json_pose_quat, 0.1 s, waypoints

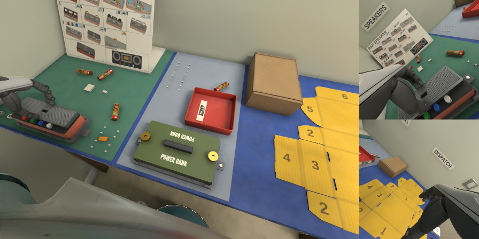R 314 -453 268, -1 0 -100, 100 0 -1, 96, tips 15 -12 123, 21 106 124, 4 106 125. L 309 493 73, 1 -1 -100, -100 -5 0, 40, tips 13 -19 124, 24 -72 125, 7 -75 125. Base. Head 18 57. Camera 178 22 425, 52 17 -84, 31 -95 0
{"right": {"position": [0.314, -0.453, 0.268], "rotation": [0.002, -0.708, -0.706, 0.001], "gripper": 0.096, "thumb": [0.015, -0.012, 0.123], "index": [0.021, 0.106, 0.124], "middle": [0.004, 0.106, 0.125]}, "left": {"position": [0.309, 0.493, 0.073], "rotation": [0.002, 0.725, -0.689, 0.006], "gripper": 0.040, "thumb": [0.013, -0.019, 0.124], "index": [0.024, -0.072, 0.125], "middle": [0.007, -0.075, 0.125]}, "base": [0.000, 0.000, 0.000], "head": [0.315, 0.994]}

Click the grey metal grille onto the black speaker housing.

{"right": {"position": [0.315, -0.453, 0.268], "rotation": [0.000, -0.707, -0.707, 0.001]}, "left": {"position": [0.309, 0.492, 0.071], "rotation": [0.003, 0.725, -0.689, 0.005], "gripper": 0.026, "thumb": [0.016, -0.039, 0.120], "index": [0.023, -0.064, 0.123], "middle": [0.006, -0.065, 0.122]}, "head": [0.307, 0.990]}
